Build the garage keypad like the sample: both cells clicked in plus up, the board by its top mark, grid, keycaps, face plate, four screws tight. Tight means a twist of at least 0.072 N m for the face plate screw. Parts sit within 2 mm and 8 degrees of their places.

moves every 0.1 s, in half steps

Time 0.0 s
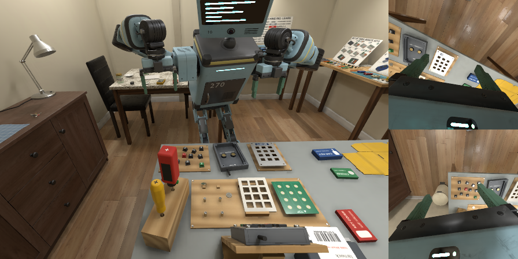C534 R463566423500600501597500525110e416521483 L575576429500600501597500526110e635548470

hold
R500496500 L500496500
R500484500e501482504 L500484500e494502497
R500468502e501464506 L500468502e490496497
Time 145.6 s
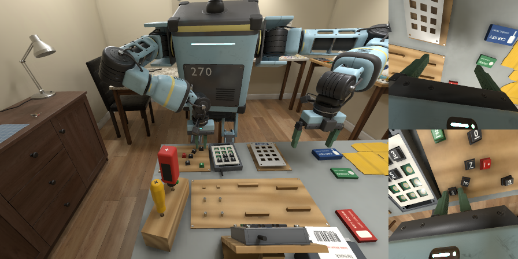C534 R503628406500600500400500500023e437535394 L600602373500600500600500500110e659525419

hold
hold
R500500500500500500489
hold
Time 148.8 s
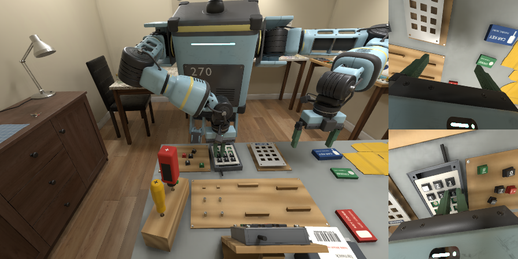C534 R521625389499600500400499493016e453534391 L600602373500600500600500500110e659525419

hold
hold
hold
hold
R502500500500500500492
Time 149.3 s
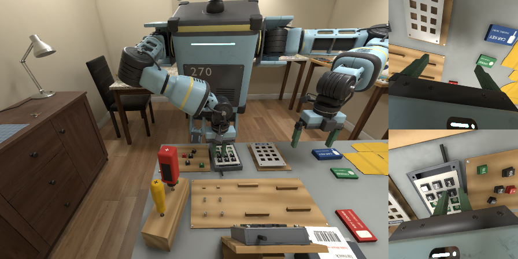C534 R521625389499600500400499493025e453534391 L600602373500600500600500500110e659525419

hold
hold
hold
hold
R498476500
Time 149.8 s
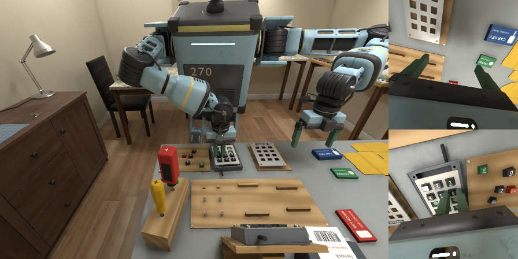C534 R521625389499600500400499493017e453534391 L600602373500600500600500500110e659525419

R496456499500504500500
R484462502500526500500
R469484508500550500500
R461494507500562500500e461492505
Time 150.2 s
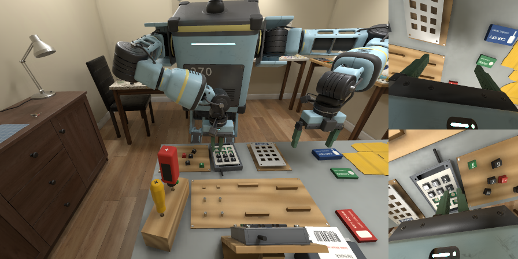C534 R518619389499600499401499513017e448530392 L600602373500600500600500500110e659525419

R458496508502568500509e459494506
R450498509502582498500e448498511
R442500512500596498500
R436500513500604500500
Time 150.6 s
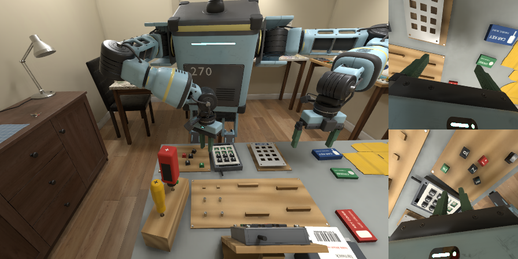C534 R507618391500600500426500567026e437530394 L600602373500600500600500500110e659525419

R436502513502604500500
R442508510502596500500e442510522
R452518510502582500500e455514520
R469532506502554500500
